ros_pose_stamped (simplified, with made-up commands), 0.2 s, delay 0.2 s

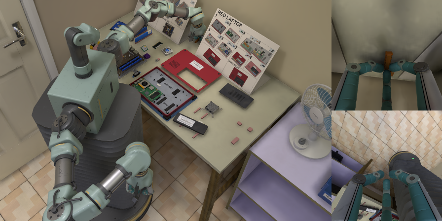R 347 -315 990, 0 0 -100, -92 39 0, 13, tips 0 -15 146, 13 7 146, -13 7 147. L 364 806 805, 10 34 -94, -96 -21 -18, 8, tips 0 15 133, 11 -9 133, -6 -3 129. Base. Camera 551 -800 2136, -14 60 -79, 97 25 1
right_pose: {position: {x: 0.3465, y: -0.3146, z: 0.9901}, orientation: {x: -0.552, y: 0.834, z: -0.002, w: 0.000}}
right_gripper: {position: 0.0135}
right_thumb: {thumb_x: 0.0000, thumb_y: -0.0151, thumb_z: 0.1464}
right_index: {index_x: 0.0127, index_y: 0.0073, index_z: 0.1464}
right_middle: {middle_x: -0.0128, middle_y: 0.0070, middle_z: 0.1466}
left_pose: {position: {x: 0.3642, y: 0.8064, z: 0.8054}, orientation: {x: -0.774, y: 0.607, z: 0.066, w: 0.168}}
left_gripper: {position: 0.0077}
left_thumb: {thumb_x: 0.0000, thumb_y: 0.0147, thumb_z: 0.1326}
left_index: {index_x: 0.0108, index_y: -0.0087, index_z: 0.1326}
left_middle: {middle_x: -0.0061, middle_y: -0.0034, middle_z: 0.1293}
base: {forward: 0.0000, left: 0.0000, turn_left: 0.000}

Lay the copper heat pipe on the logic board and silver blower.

right_pose: {position: {x: 0.3465, y: -0.3146, z: 0.9901}, orientation: {x: -0.552, y: 0.834, z: -0.002, w: 0.001}}
right_gripper: {position: 0.0138}
right_thumb: {thumb_x: 0.0000, thumb_y: -0.0152, thumb_z: 0.1464}
right_index: {index_x: 0.0129, index_y: 0.0075, index_z: 0.1466}
right_middle: {middle_x: -0.0131, middle_y: 0.0072, middle_z: 0.1467}
left_pose: {position: {x: 0.3594, y: 0.7724, z: 0.8051}, orientation: {x: -0.749, y: 0.640, z: 0.058, w: 0.160}}
left_gripper: {position: 0.0000}
left_thumb: {thumb_x: 0.0000, thumb_y: 0.0105, thumb_z: 0.1303}
left_index: {index_x: 0.0078, index_y: -0.0007, index_z: 0.1296}
left_middle: {middle_x: -0.0060, middle_y: -0.0032, middle_z: 0.1294}
base: {forward: -0.0001, left: 0.0000, turn_left: -0.001}
